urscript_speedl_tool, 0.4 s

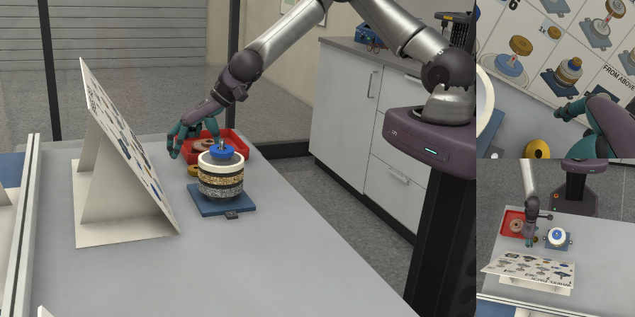R -80 443 1078, 0 100 0, -99 0 -16, 96, tips 15 -11 123, 23 102 125, 6 106 125, -10 41 66, -22 39 59. Base. Camera 504, 2 39 92, 100 -5 0

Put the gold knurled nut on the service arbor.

speedl(in_tool([0.001, 0.004, 0.077, 0.00, 0.00, 0.00]), a=5)
rq_move(84)
set_thumb([0.000, 0.028, 0.002])
set_index([0.000, -0.027, 0.001])
set_middle([0.000, -0.030, 0.000])
set_ring([0.000, 0.000, 0.000])
set_little([0.000, 0.000, 0.000])
set_base([0.000, 0.000, 0.000])
